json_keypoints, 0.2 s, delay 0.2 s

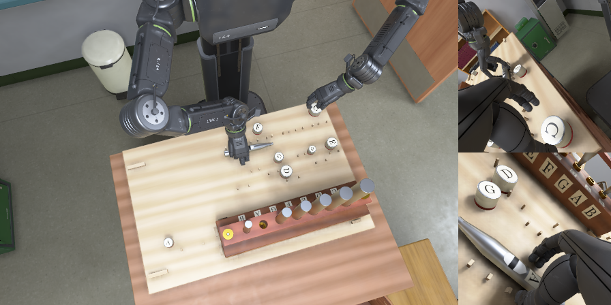R 385 -80 28, -17 1 -99, 98 -4 -17, 40, tips 13 13 104, 20 66 105, 5 66 105, -9 34 55, -18 32 50. L 304 221 80, 0 0 -100, 0 100 0, 56, tips 13 -5 104, 20 -73 106, 5 -73 105, -8 -34 55, -18 -33 49. Base. Camera 753 -219 1133, -32 8 -94, 27 96 -1
{"right": {"points": [405.5, -80.9, 146.4, 355.3, -78.4, 33.4, 414.8, -80.9, 23.0], "thumb": [12.6, 12.8, 104.5], "index": [19.7, 65.8, 105.0], "middle": [5.0, 65.9, 105.1], "ring": [-8.5, 34.2, 55.3], "little": [-18.1, 32.3, 50.2]}, "left": {"points": [304.2, 221.1, 200.4, 304.4, 259.2, 80.4, 304.5, 183.4, 80.3], "thumb": [12.9, -4.9, 104.5], "index": [20.3, -73.2, 105.6], "middle": [5.3, -73.4, 105.2], "ring": [-8.3, -34.3, 54.9], "little": [-18.4, -33.5, 49.4]}, "base": [0.0, 0.0, 0.000]}

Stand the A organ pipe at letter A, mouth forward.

{"right": {"points": [405.4, -81.0, 144.5, 360.6, -78.9, 30.6, 408.0, -80.9, 22.1], "thumb": [12.7, 20.0, 104.5], "index": [19.7, 60.8, 105.0], "middle": [4.9, 58.6, 105.1], "ring": [-8.6, 34.3, 54.5], "little": [-17.7, 32.4, 49.4]}, "left": {"points": [304.6, 221.1, 200.2, 304.7, 259.2, 80.3, 304.8, 183.5, 80.1], "index": [20.3, -73.4, 105.6], "middle": [5.2, -73.0, 105.2], "ring": [-8.3, -34.5, 55.0], "little": [-18.2, -33.5, 49.4]}, "base": [-0.1, 0.1, 0.000]}
